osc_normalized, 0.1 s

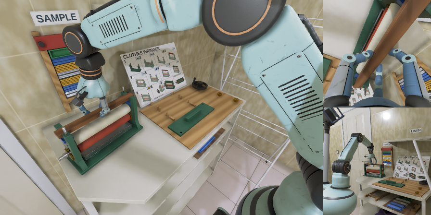R 566 237 176, 13 2 -99, 98 16 14, 43, tips 0 -19 147, 27 23 151, -27 23 151. Base. Camera 102 371 524, 57 -56 -60, -68 -73 3

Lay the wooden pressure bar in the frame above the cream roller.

[0.000, 0.000, 0.000, 0.000, 0.000, 0.000, 0.36, 0.000, -0.013, -0.006, 0.012, 0.015, 0.000, -0.012, 0.014, 0.000, 0.000, 0.000, 0.000]
